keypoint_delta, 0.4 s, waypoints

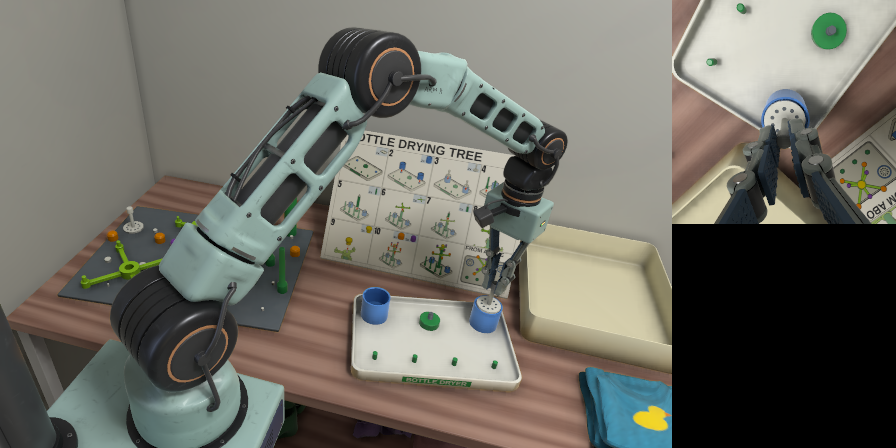R 330 619 732, 0 100 -1, -72 1 69, 12. Base. Camera 747, 3 57 82, 100 -5 0

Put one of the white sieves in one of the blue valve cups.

R498532500494500509512500492 B500500500
